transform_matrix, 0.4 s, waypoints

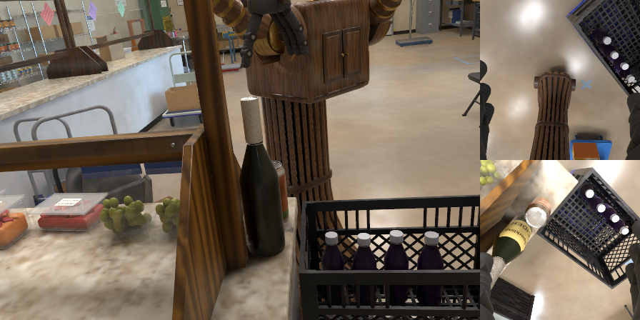R 423 -529 1306, 0 0 -100, 0 100 0, 126, tips 0 -75 145, 23 74 147, 0 74 147, -23 74 147. L 667 -4 1350, 0 0 -100, 0 -100 0, 126, tips 0 76 145, 23 -74 147, 0 -74 147, -23 -74 147. Camera 1137 -1113 1415, -79 51 -35, 58 81 -13
right matrix: -1.000 -0.001 -0.001 0.423 -0.001 1.000 -0.001 -0.529 0.001 -0.001 -1.000 1.306; gripper: 0.126; thumb: 0.000 -0.075 0.145; index: 0.023 0.074 0.147; middle: 0.000 0.074 0.147; ring: -0.023 0.074 0.147
left matrix: 1.000 0.001 -0.001 0.667 0.001 -1.000 0.001 -0.004 -0.001 -0.001 -1.000 1.350; gripper: 0.126; thumb: 0.000 0.076 0.145; index: 0.023 -0.074 0.147; middle: 0.000 -0.074 0.147; ring: -0.023 -0.074 0.147

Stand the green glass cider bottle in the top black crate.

right matrix: -1.000 0.000 -0.001 0.423 0.000 1.000 0.000 -0.530 0.001 0.000 -1.000 1.306
left matrix: 1.000 0.001 -0.001 0.667 0.001 -1.000 0.000 -0.004 -0.001 0.000 -1.000 1.319
